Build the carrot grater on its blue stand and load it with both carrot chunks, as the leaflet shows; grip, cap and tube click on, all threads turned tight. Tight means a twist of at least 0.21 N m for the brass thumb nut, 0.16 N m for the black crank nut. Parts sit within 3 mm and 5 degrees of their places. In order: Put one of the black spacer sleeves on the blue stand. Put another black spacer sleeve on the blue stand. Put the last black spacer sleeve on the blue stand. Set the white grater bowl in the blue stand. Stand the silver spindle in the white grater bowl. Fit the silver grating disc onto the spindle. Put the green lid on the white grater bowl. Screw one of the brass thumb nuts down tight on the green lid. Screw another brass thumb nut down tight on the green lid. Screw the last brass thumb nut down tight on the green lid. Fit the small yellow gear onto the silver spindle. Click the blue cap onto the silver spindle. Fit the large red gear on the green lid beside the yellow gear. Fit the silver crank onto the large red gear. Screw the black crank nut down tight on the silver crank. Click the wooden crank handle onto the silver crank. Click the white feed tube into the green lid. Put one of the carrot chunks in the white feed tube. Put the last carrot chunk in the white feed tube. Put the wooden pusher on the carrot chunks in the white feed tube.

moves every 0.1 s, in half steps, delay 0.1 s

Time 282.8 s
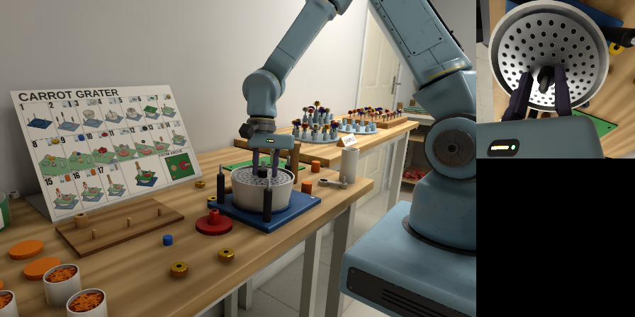C516 R515563430494597475402499519032e570451438

R498474506
R498450513
R500442517
R503452524
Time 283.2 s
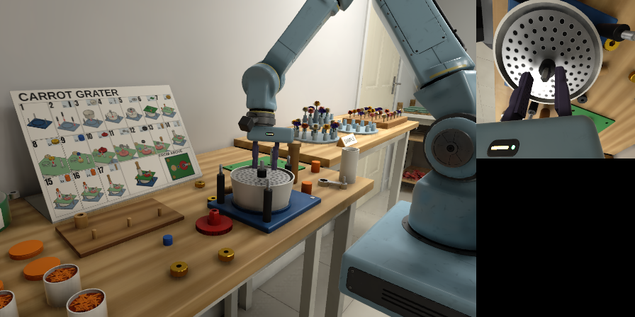C516 R515556432494597475402499519032e575448435

R506470552503500499500e523496508
R511490580506500499500e518510527
R514506604506500499500
R517512615507500497500
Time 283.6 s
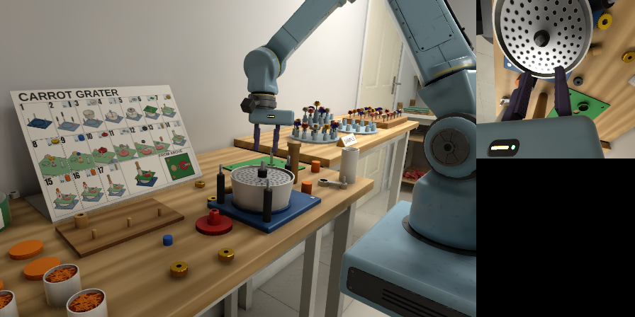C516 R517551446494597478402499519032e579449440

R519516619507500497500
R519520619508500498500
R519524619508500498500
R516526619508500498500
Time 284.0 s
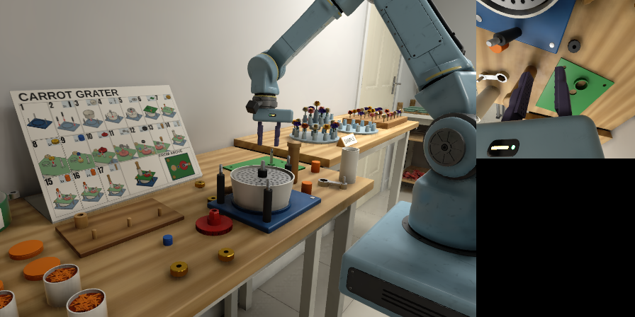C516 R522555472496598483402499519032e579456450

R516528619508500498500e502546557
R517528615508500498500
R518530613508500498500
R514530604
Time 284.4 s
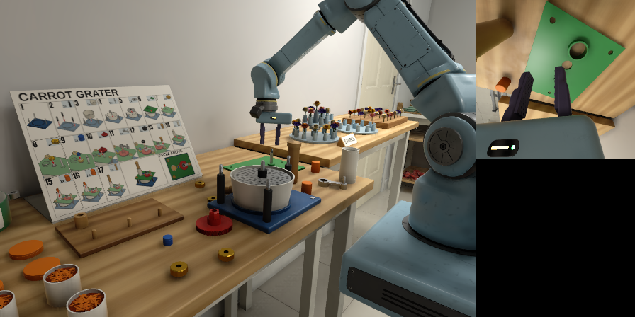C516 R526561498497599488402500519032e579466462

R510526582506500499500
R507520558
R504510527
hold
